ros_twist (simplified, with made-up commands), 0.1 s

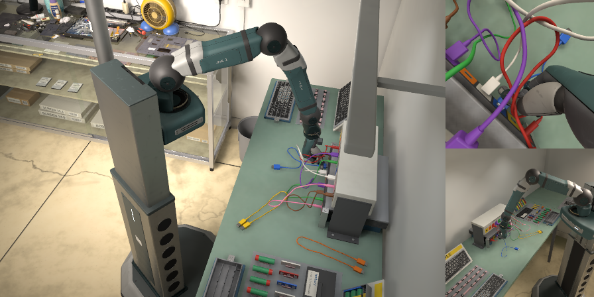R 530 -332 69, 54 -55 -64, -39 51 -76, 0, tips 52 55 113, 21 52 122, 5 40 64. Base. Camera -527 -981 1255, 46 56 -69, 77 -63 0

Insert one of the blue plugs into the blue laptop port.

twist: {linear: {x: 0.007, y: -0.006, z: 0.001}, angular: {x: -0.04, y: 0.01, z: 0.17}}
gripper: {position: 0.000}
thumb: {thumb_x: 0.000, thumb_y: 0.000, thumb_z: 0.000}
index: {index_x: 0.000, index_y: 0.000, index_z: 0.000}
middle: {middle_x: 0.000, middle_y: 0.000, middle_z: 0.000}
cmd_vel: {linear: {x: 0.000, y: 0.000}, angular: {z: 0.00}}
